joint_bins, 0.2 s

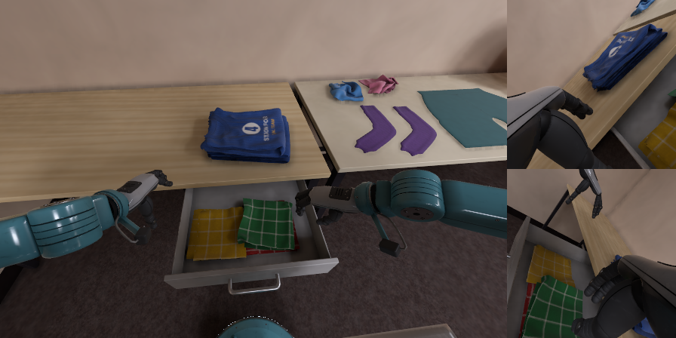R joints 53 75 -69 136 57 -35 11, 376 -177 883, 10 14 -98, 57 80 17, 36, tips 15 21 124, 21 72 125, 4 72 125. L joints 68 65 -83 140 19 -68 75, 443 203 903, 21 -3 -98, -96 17 -21, 96, tips 15 12 123, 21 -101 126, 4 -106 126. Torso joints 277. Base. Head -6 49. Camera 158 -8 1330, 66 -7 -75, -10 -99 0

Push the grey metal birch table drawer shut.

127 130 128 131 125 128 130 95 128 128 128 128 128 128 128 128 128 128 129 128 131 127 127 129 255 128 128 128 128 128 128 128 128 128 128 120 128 128 128 128
